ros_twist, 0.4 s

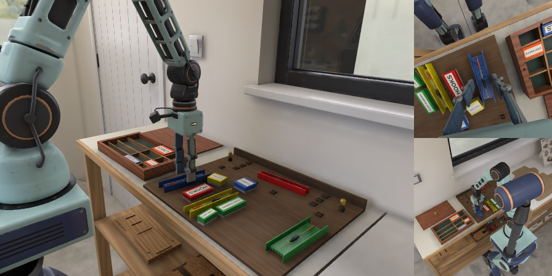R 421 53 50, 0 -1 -100, 11 99 -1, 49. Base. Camera -46 -588 433, 61 72 -34, 76 -65 1

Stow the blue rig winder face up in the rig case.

twist: {linear: {x: 0.000, y: 0.000, z: -0.011}, angular: {x: 0.00, y: 0.00, z: 0.00}}
gripper: {position: 0.049}
cmd_vel: {linear: {x: 0.000, y: 0.000}, angular: {z: 0.000}}
